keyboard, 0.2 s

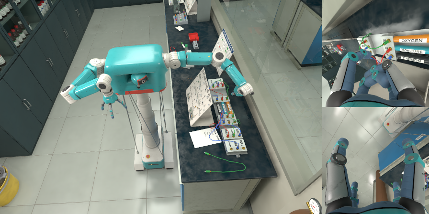R -372 936 857, 0 100 0, 100 0 3, 126, tips 0 -73 123, 72 0 123, 0 72 123, -72 0 123. L 491 1179 1179, -2 74 67, 48 59 -64, 0, tips 0 -18 96, 20 0 123, 0 17 67, -20 0 123. Base. Camera 2226, -6 74 67, 100 8 0

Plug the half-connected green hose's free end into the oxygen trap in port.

L> a13 f24 w14 i1 e8 j10
